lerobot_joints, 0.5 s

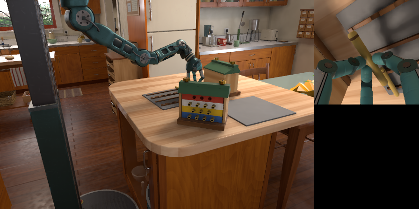R joints -11 49 55 -38 -78 -111, 694 52 989, 18 2 -98, -57 82 -9, 9, tips 0 -10 150, 17 10 154, -8 5 150. Torso joints 745. Base. Camera 2 -1070 1377, 34 87 -37, 93 -38 -3
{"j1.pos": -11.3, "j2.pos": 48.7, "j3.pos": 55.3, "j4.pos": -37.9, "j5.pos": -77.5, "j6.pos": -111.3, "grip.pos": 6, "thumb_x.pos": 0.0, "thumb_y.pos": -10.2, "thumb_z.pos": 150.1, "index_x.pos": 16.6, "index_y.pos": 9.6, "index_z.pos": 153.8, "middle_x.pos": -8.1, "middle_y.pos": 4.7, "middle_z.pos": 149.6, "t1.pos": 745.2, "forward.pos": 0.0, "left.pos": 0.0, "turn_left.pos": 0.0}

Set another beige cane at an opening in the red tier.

{"j1.pos": -23.6, "j2.pos": 40.0, "j3.pos": 72.1, "j4.pos": -42.1, "j5.pos": -91.8, "j6.pos": -107.3, "grip.pos": 0, "thumb_x.pos": 0.0, "thumb_y.pos": -4.2, "thumb_z.pos": 146.0, "index_x.pos": -3.5, "index_y.pos": -2.5, "index_z.pos": 142.6, "middle_x.pos": 0.9, "middle_y.pos": -0.3, "middle_z.pos": 143.5, "t1.pos": 745.2, "forward.pos": -0.1, "left.pos": 0.0, "turn_left.pos": 0.0}
